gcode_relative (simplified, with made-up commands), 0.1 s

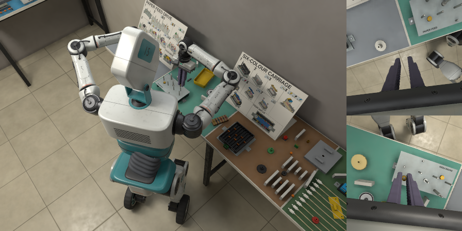R 430 -81 917, -19 7 -98, 40 92 -1, 12. L 470 180 938, 0 0 -100, -69 -73 0, 19. Base. Camera -597 -404 2150, 53 20 -82, 28 -96 -6

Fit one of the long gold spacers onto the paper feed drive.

T1 G91 G1 X0.5 Y1.6 Z-5.9 A0.0 B0.0 C0.0 S0.3
